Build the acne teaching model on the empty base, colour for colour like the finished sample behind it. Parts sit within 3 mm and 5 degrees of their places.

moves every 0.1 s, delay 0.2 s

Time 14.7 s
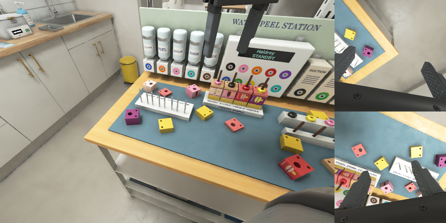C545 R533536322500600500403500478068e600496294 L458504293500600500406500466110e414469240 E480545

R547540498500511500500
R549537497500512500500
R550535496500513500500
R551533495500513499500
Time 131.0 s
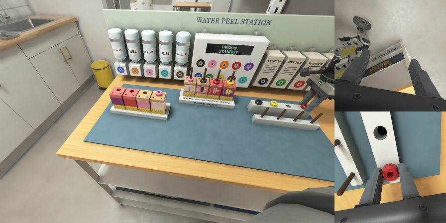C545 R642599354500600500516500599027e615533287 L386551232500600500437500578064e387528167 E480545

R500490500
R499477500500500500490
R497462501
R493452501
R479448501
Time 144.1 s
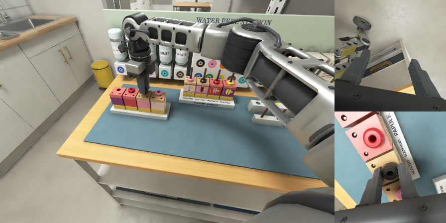C545 R477584361499600500539500592026e541530324 L386551232500600500437500578064e387528167 E480545

hold
R500500500500500500514
R500498500
R501490500500500499500
R503481500
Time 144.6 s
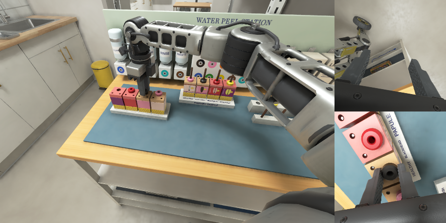C545 R477584361498600501539500592040e541530324 L386551232500600500437500578064e387528167 E480545

R511479500500500499500
R524483500
R542490500
R556497499499500500503
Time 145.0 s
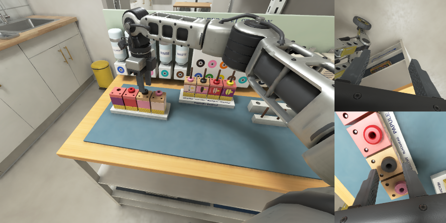C545 R481577361500600501539500592040e545526325 L387551232500600500437500578064e387528167 E480545

R564500499
R566500499
R567500499
R567501499e554498480
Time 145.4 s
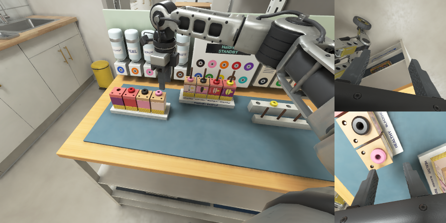C545 R504576360500600500539500592043e569527322 L386551232500600500437500578064e387528167 E480545

R567501499
R566500500
R566499500
R567500500
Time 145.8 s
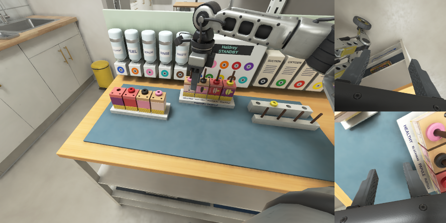C545 R533576360500600500539500592043e591527313 L386551232500600500437500578064e387528167 E480545

R567500499
R567500499
R566501499
R566503499
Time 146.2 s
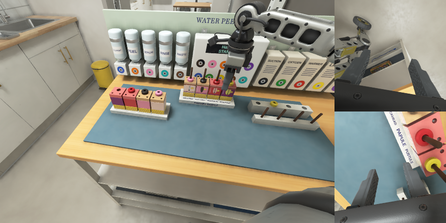C545 R561576360500600500539500592043e606529300 L386551232500600500437500578064e387528167 E480545

R566510500500499499500
R565520500
R561529500
R555533499
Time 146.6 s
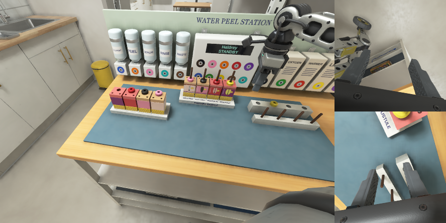C545 R586578359500600500539500592043e612530292 L386551232500600500437500578064e387528167 E480545

R542528499
R527519499
R513509500
hold
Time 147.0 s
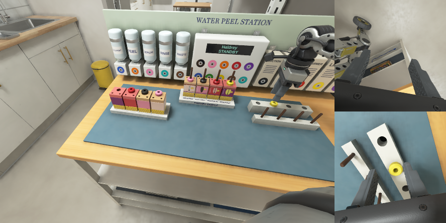C545 R610591359500600500538500592043e615532287 L386551232500600500437500578064e387528167 E480545

hold
hold
hold
R499507500
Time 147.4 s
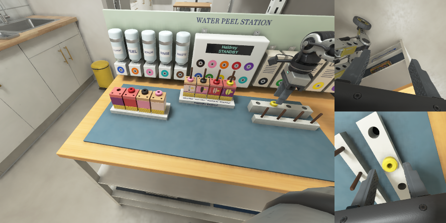C545 R612592359500600500538500592043e615532287 L386551232500600500437500578064e387528167 E480545

R499515500
R499517500
R500513500
R500507500
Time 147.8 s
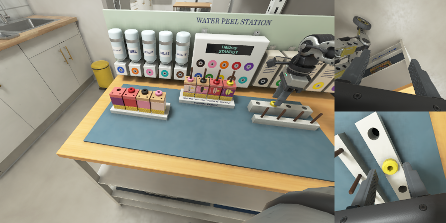C545 R612596359500600500538500592043e615533287 L386551232500600500437500578064e387528167 E480545

R500502500500500501477
hold
hold
hold
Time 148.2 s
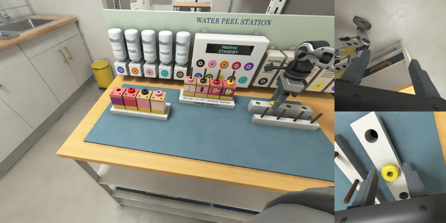C545 R612599359500600500538500592026e615533288 L386551232500600500437500578064e387528167 E480545

R500498500
R500490500
R499479501500500500490
R498464501
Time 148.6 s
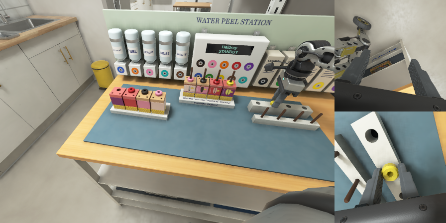C545 R612597359500600500538500592026e615533287 L386551232500600500437500578064e387528167 E480545

R494453501
R481449502
R466450504
R452458506500500499500e489489517 Le501500500
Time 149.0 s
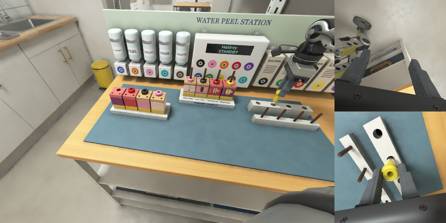C545 R608579359499600500538500592026e615531288 L386551232500600500437500578064e387528167 E480545

R443468507
R438482508
R436494508
R435500508
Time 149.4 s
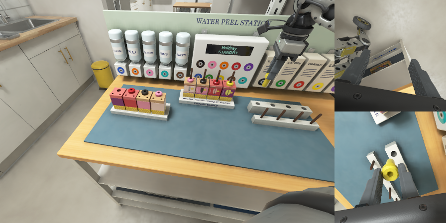C545 R586566362501600500538500592026e609528296 L386552232500600500437500578064e387529167 E480545

R434501508e472494528
R434500509e469493527
R435499509e466493526
R435500508
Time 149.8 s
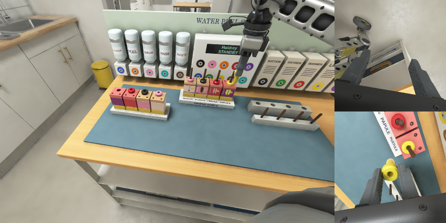C545 R558565366501600500538500592026e598525308 L387551232500600500437500578064e387529167 E480545

R436500508
R435500508
R435500509
R435500509
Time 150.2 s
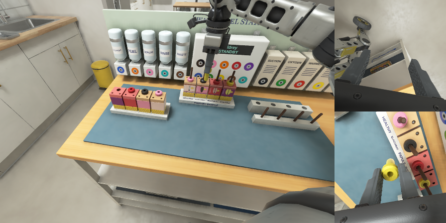C545 R530565369500600500538500592026e580523319 L386551232500600500437500578064e387529167 E480545

R436500508
R438501507
R444502507
R458505506
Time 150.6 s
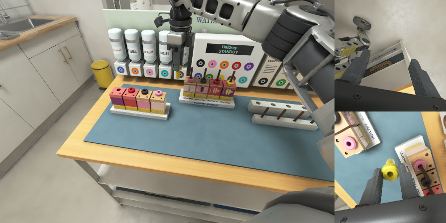C545 R503565373500600499538500592026e555522324 L386551232500600500437500578064e387529167 E480545

R473507504
R488505502
hold
hold
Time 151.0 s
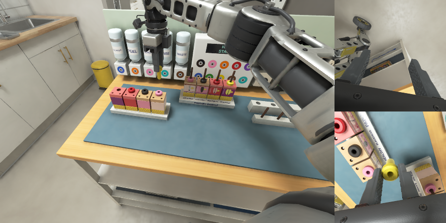C545 R490567375500600500538500592026e540522324 L387551232500600500437500578064e387529167 E480545

hold
hold
B500500504
B500500518
R499500499 B500500536
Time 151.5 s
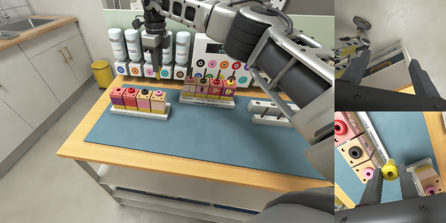C545 R490567375500600500538500592026e540522324 L386551232500600500437500578064e387529167 E480545

R498500499 L499500499 B500500552
R498500499 B500500561
R499500500 L500500499 B500500562
B500500555
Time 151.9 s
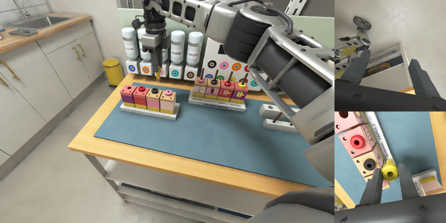C545 R490567375500600500538500592026e538522325 L386551232500600500437500578064e388529164 E480545

B500500542
B500500524
R502500500
R503500501 L501500502
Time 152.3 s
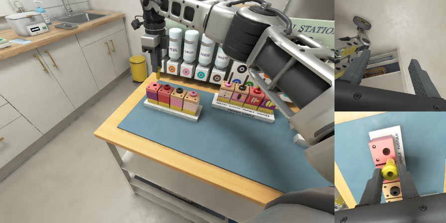C545 R490567375500600500538500592026e539522324 L386551231500600500437500578064e387529166 E480545

hold
hold
R499500499
hold
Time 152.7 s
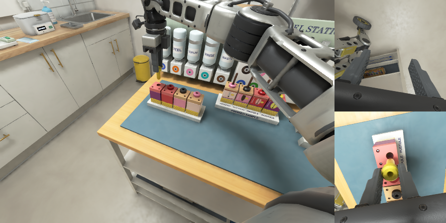C545 R490567375500600500538500592026e541522324 L387551232500600500437500578064e387529167 E480545

hold
hold
R500508500500500501500
R500516500500500502500
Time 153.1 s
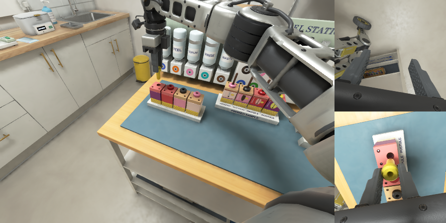C545 R490567375500600500538500592026e541522324 L387551232500600500437500578064e387529167 E480545

R500519500
R500515500
R500512500
R500510500
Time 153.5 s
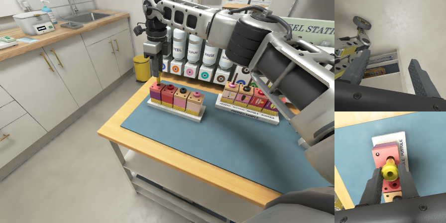C545 R490574375498600500538501592026e543526324 L387551232500600500437500578064e387529167 E480545

R500510500
R500510500
R500512500
R500514500
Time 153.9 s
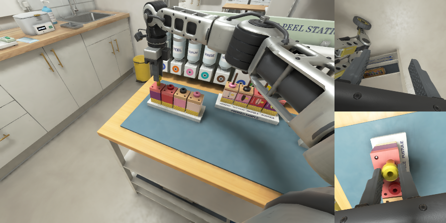C545 R490578375498600500538501592026e543528325 L387551232500600500437500578064e387529167 E480545

R500515500
R500513500
R500508499
hold
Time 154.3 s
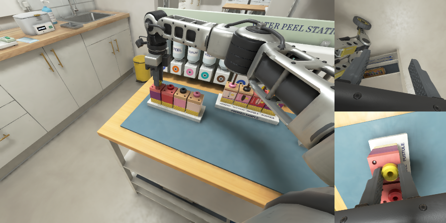C545 R490584375498600500538501592026e543531325 L387551232500600500437500578064e387529167 E480545

hold
hold
R500501500500500500514
R500498500
R500489500500500499500
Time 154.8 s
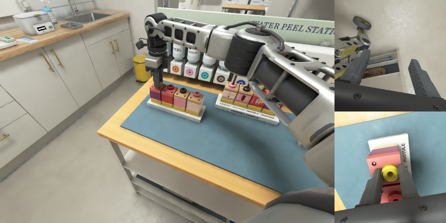C545 R490584375498600500538501592027e543531325 L387551232500600500437500578064e387529167 E480545

R503476500
R512462498500500499500
R526453496
R544458494
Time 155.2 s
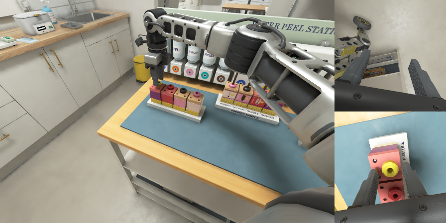C545 R491580374499600500538500592040e543529325 L387551232500600500437500578064e387529167 E480545

R558471492500500500484
R566486490
R567496490
R568500490
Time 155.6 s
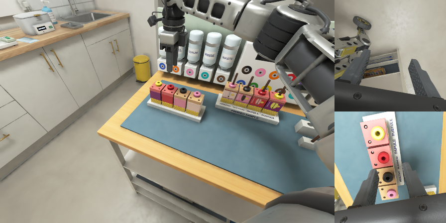C545 R511562371500600501538499592027e567521323 L387551232500600500437500578064e387529167 E480545

R568501490
R568501490
R567500490
R567500490
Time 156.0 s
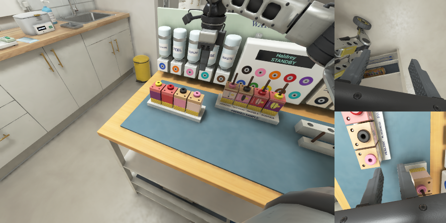C545 R536562368499600501538500592024e585523316 L387551232500600500437500578064e387529167 E480545

R567500490
R565500490
R559501491
R545504494
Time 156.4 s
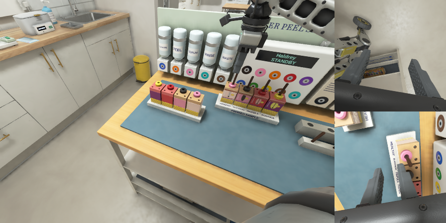C545 R568562363499600501538500592024e605526301 L387551232500600500437500578064e387529167 E480545

R529507496
R513505498
hold
hold
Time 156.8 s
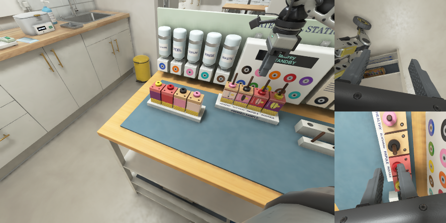C545 R585564360499600500538500592024e610528294 L387551232500600500437500578064e387529167 E480545

hold
hold
B500500496
B500500485
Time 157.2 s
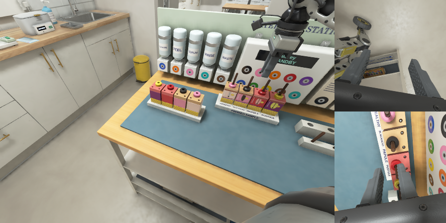C545 R585564360500600500538500592024e610528294 L387551232500600500437500578064e387529167 E480545

B500500469
R502501500 L501500501 B500500454
R502501499 B500500442
L500500501 B500500434
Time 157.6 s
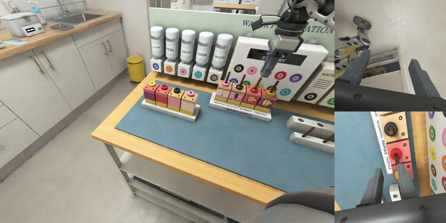C545 R585564360500600500538500592024e610528294 L387551232500600500437500578064e387529167 E480545

B500500429
R501500500 B500500429
B500500433
R500500500 B500500442
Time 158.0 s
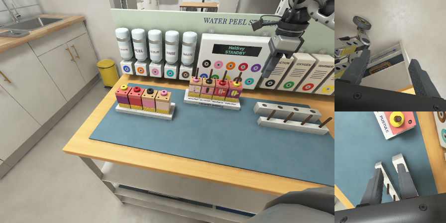C545 R586564360500600500538500592024e611528294 L387551232500600500437500578064e386529168 E480545

B500500453
B500500468
R499500500 L500500499 B500500484
R498500501
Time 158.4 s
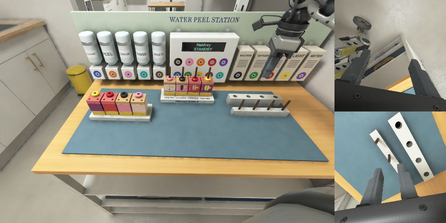C545 R586564360500600500538500592024e611528294 L387551232500600500437500578064e386529168 E480545

hold
hold
R500500500
hold
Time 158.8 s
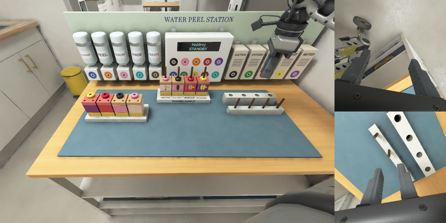C545 R585564360500600500538500592024e610528294 L387551232500600500437500578064e387529167 E480545

hold
R508507499
R518515497
R532527495
R539535494
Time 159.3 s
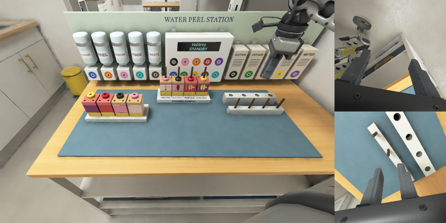C545 R588566360500600500538500592024e611528294 L387551232500600500437500578064e387529167 E480545

R533538495
R520534497
R508524499
R502513500
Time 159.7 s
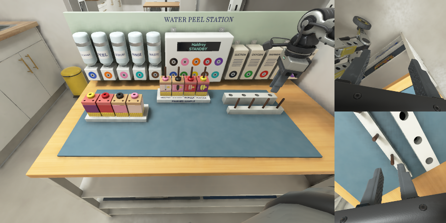C545 R602582357500600500538500592024e615531287 L387551232500600500437500578064e387529167 E480545

R500505500
hold
hold
R500512500
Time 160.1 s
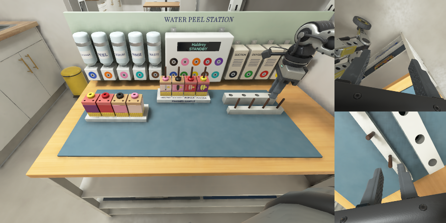C545 R602586357500600500538500592024e616531286 L387551232500600500437500578064e387529167 E480545

R500523500
R500526500
R500520501
R499511500
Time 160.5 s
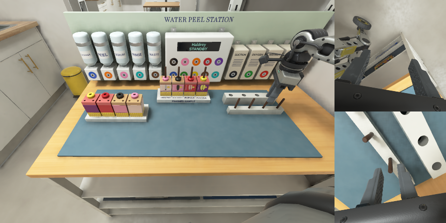C545 R602593357500600500538500592024e616532286 L387551232500600500437500578064e387529167 E480545

R500503500500500500476
R500500500
hold
hold
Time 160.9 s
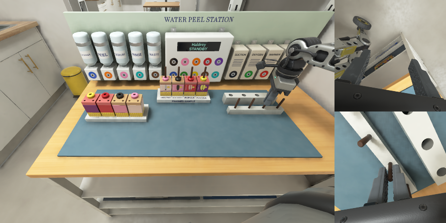C545 R602596357500600500538500592007e615533287 L387551232500600500437500578064e387529167 E480545

R500498500
R500488500
R499475500
R494460501
R485450501
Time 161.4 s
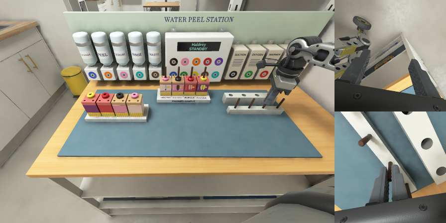C545 R602593357500600500538500592007e616532286 L387551232500600500437500578064e387529167 E480545

R466452502
R449461503
R437477505e481493526
R431491505e478493529
